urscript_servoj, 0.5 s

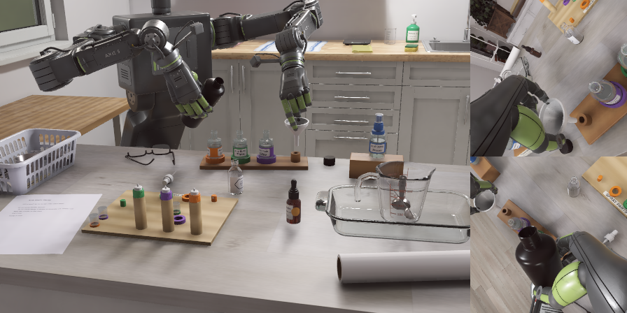R joints 82 44 -67 99 100 -82 88, 460 -86 182, -45 68 -58, 71 -12 -69, 48, tips 16 16 124, 22 79 125, 4 80 126, -13 76 122, -28 72 109. L joints 105 30 -108 84 83 -47 10, 612 105 124, 16 20 -97, -70 71 3, 37, tips 15 -10 125, 15 -79 125, 6 -45 63, -10 -43 56, -22 -42 51. Torso joints 422. Base. Camera 1732 -747 512, -81 48 -32, 52 86 -3
servoj([1.4348, 0.7765, -1.1772, 1.7355, 1.7458, -1.4359, 1.5366]) # right
rq_move(127) # right
set_thumb([0.016, 0.016, 0.124]) # right
set_index([0.022, 0.079, 0.125]) # right
set_middle([0.004, 0.080, 0.126]) # right
set_ring([-0.013, 0.076, 0.122]) # right
set_little([-0.028, 0.072, 0.109]) # right
servoj([1.8245, 0.5300, -1.8933, 1.4731, 1.4480, -0.8222, 0.1741]) # left
rq_move(156) # left
set_thumb([0.015, -0.010, 0.125]) # left
set_index([0.015, -0.079, 0.125]) # left
set_middle([0.006, -0.045, 0.063]) # left
set_ring([-0.010, -0.043, 0.056]) # left
set_little([-0.022, -0.042, 0.051]) # left
set_torso([0.422])
set_base([0.000, 0.000, 0.0000])

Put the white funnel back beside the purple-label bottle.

servoj([1.4357, 0.7761, -1.1771, 1.7341, 1.7473, -1.4377, 1.5365]) # right
rq_move(166) # right
set_thumb([0.021, 0.068, 0.103]) # right
set_index([0.021, 0.049, 0.117]) # right
set_middle([0.005, 0.061, 0.121]) # right
set_ring([-0.012, 0.070, 0.121]) # right
servoj([1.8107, 0.5697, -1.8997, 1.5387, 1.3653, -0.7630, 0.2512]) # left
rq_move(196) # left
set_thumb([0.017, -0.024, 0.124]) # left
set_index([0.016, -0.065, 0.124]) # left
set_middle([0.006, -0.044, 0.063]) # left
set_little([-0.021, -0.041, 0.052]) # left
set_base([0.000, 0.000, -0.0001])
